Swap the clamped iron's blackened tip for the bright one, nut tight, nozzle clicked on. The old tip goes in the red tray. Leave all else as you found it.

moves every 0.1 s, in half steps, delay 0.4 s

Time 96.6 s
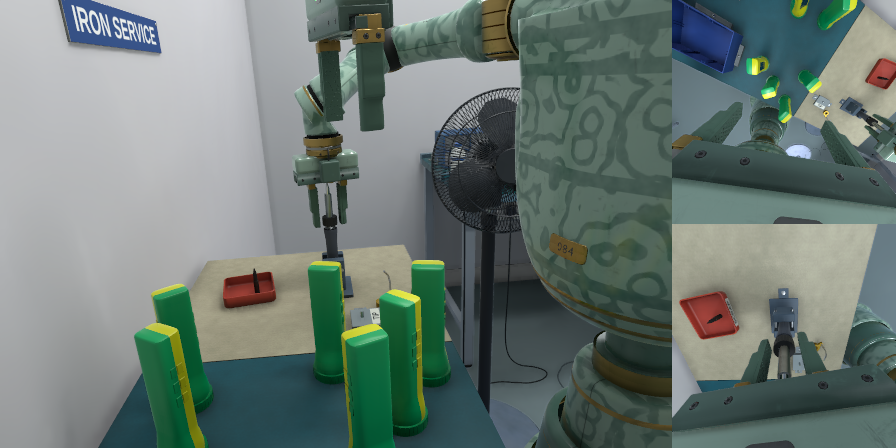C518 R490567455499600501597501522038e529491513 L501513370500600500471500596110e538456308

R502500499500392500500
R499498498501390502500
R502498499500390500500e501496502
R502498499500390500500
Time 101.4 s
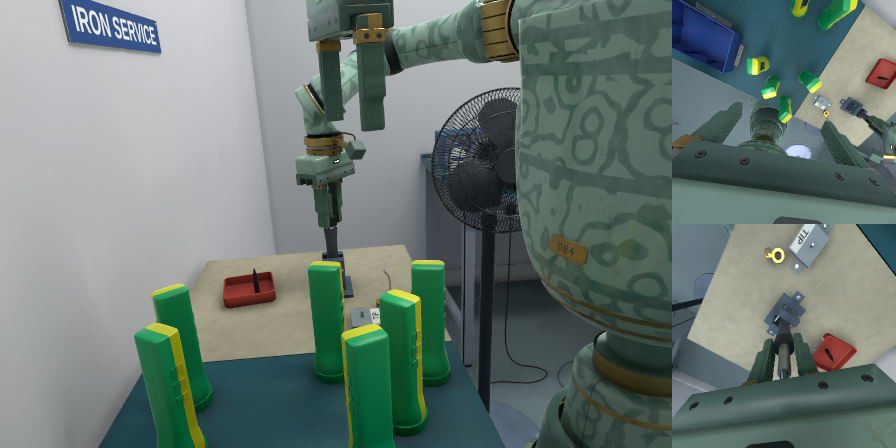C518 R490567454499600501430500428026e529493513 L501513370500600500471500596110e538456308

R500500500499610503500
R500500500499608503500
R500500500499610503500
R501500502501610502500
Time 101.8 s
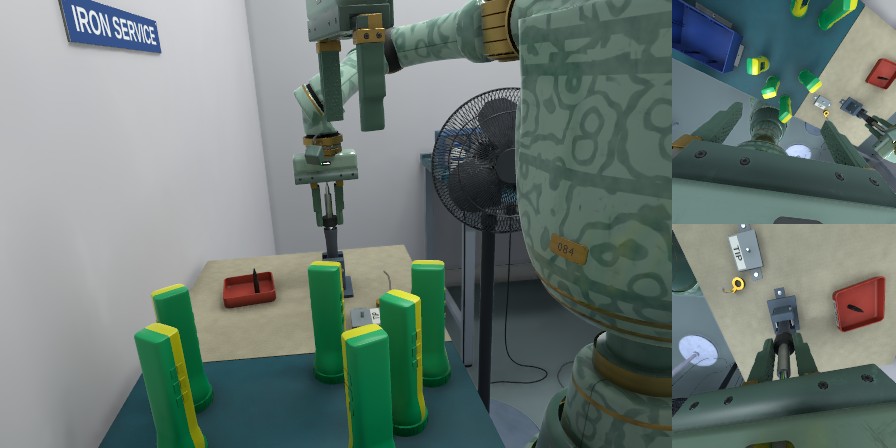C518 R490567454500600501400500504026e528492513 L501513370500600500471500596110e538456308

R501500502501610502500
R501500502501608502500e500496500
R503500501501608502500
R503500501500610500500
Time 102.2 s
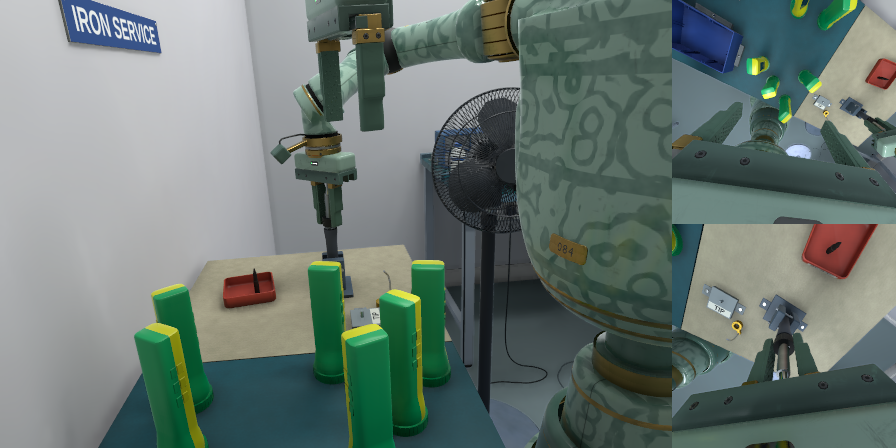C518 R490567454500600500436500577026e528492513 L501513370500600500471500596110e538456308

R503500501500610500500
R503500501500610500500
R503500501500610500500
R503500501500608500500e497492499
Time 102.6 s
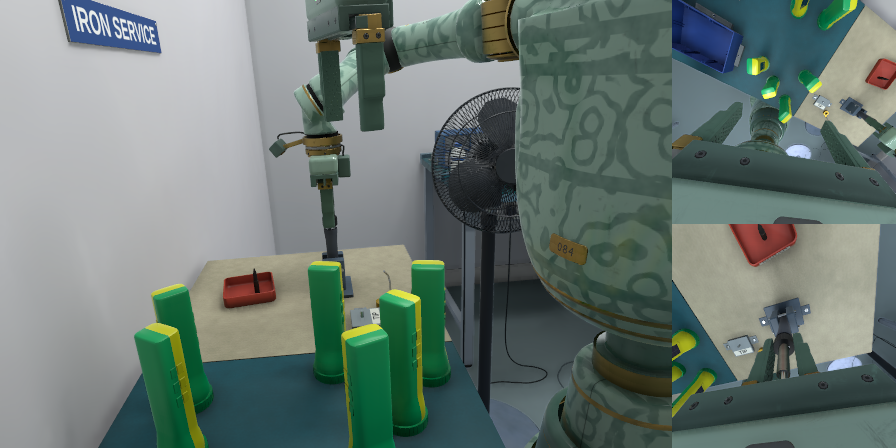C518 R490567455499600500514500599026e529492513 L501513370500600500471500596110e538456308

R501500502500598500500
R500500500500560500500
hold
R500500500500504500500
